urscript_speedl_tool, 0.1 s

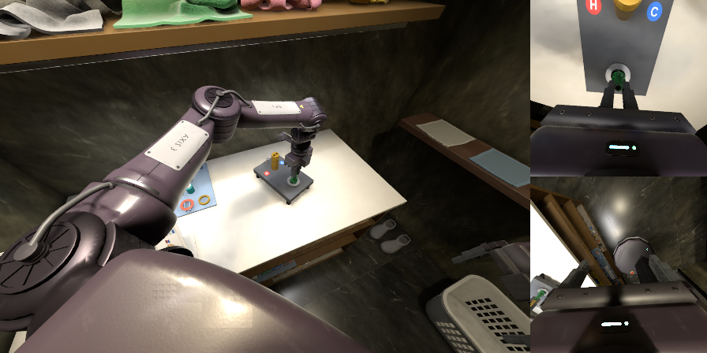R 407 392 42, 0 100 0, 3 0 -100, 110. L 126 562 491, 0 100 0, 74 0 67, 14. Base. Camera 686, 0 77 64, 100 0 0

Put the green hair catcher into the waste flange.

speedl(in_tool([0.000, 0.000, 0.000, 0.00, 0.00, 0.00]), a=5) # right
rq_move(0) # right
speedl(in_tool([0.014, -0.001, -0.001, 0.00, 0.00, 0.00]), a=5) # left
rq_move(255) # left
set_base([0.000, 0.000, 0.00])
